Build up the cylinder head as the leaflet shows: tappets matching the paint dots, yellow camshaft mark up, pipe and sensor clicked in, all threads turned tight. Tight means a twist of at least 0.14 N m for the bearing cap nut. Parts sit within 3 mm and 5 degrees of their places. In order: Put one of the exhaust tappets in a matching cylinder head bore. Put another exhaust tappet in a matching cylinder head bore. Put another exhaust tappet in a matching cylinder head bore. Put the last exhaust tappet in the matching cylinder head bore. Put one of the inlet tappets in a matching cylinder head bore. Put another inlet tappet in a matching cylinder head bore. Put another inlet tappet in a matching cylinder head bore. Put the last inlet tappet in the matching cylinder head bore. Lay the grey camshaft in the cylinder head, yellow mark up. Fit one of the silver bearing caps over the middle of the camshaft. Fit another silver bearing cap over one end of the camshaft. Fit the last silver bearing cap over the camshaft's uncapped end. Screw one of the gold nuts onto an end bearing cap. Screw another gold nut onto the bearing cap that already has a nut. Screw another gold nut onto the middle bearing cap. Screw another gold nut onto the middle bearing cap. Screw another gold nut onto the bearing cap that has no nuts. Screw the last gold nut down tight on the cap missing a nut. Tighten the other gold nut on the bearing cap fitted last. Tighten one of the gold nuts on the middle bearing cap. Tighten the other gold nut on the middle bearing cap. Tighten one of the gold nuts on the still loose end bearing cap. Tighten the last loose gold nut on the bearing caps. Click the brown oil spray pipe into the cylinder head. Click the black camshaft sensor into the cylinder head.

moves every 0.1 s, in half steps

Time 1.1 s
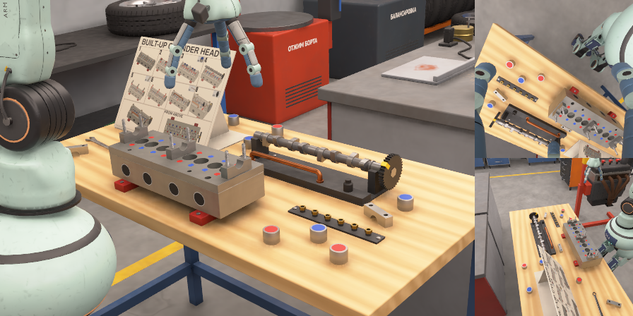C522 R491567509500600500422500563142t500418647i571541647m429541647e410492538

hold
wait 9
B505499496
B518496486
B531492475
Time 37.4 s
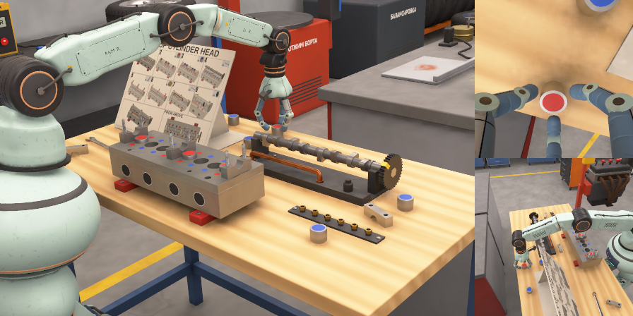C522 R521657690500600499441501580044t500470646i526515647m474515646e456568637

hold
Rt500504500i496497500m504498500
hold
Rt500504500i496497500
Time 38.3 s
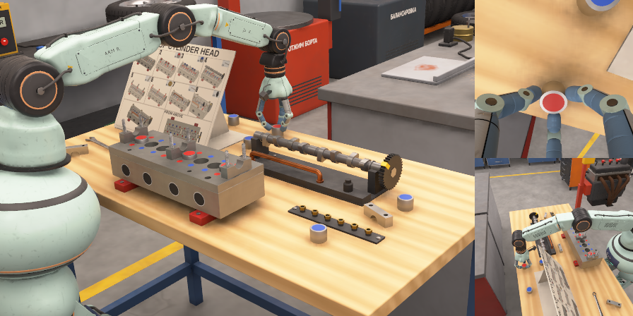C522 R521657690500600499441501580033t500475647i521512647m480512647e456568637

Rt500520491i476486486m521487487
Rt500520491i476486486m523487487
R500496500
R499478498i478486487
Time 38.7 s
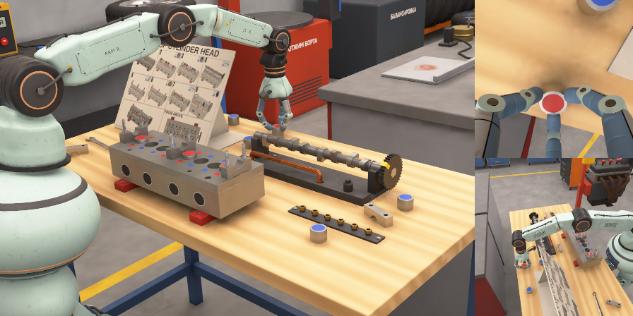C522 R521657690500600499441501580028t500477646i518511646m481511646e456568637

R499454496
R495426491
R486410484t500520490i477485485m523487486
R474404469500498500500t500522489i474483483m526485484
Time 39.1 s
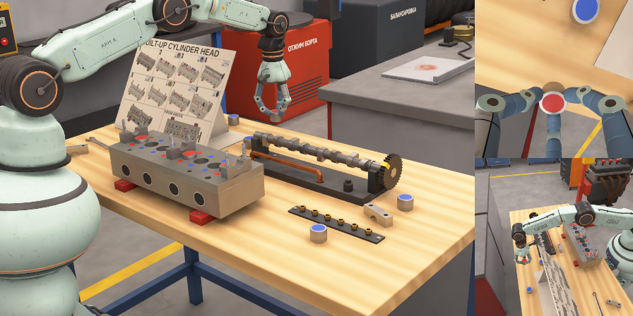C522 R519642688501600500441501580028t500477646i519511646m481511646e454556635

R462408454t500525487i471481480m529484481
R450424437501496502500t500526486i470481478m530483479
R440440424
R436458417498496501500
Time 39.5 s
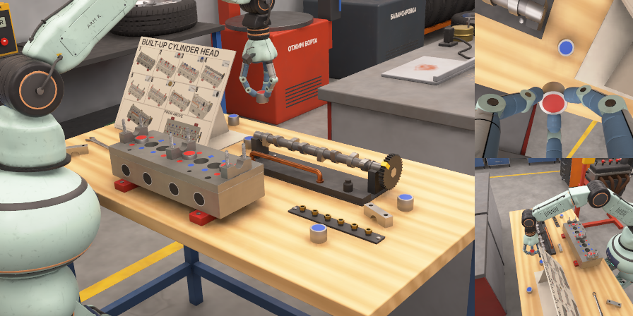C522 R509625675501600501439500579028t500477646i519511646m482511646e444529625

R433470416498494501500
R428474413499494503500
R429476411499494503500
R432478412498494501500
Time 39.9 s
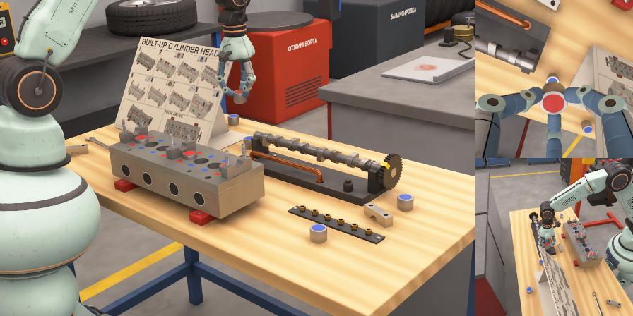C522 R494619656501600501435500576028t500477646i519511646m482511645e431511613

R430478413498496501500
R430478413499496503500
R430478413499494503500
R430478413498494501500
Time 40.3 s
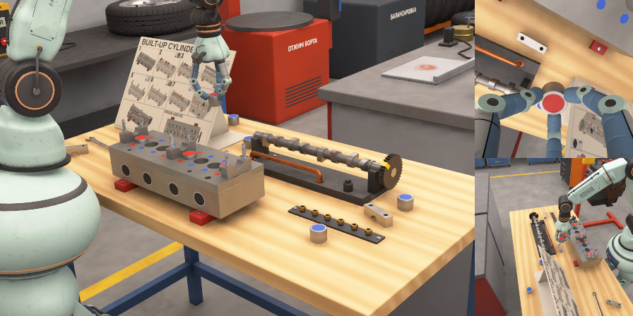C522 R478614637501600501432500574028t500477646i519511646m482511645e416499601

R430478413498494501500
R432480412
R432484412499496503500i470480479
R434506418499494503500
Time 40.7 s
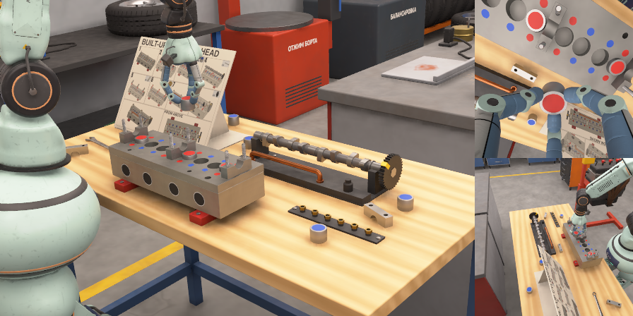C522 R463609617501600501430500571028t500477646i519511646m482511645e399493589

R440534424498494501500
R459562445
R478576470
R491568488
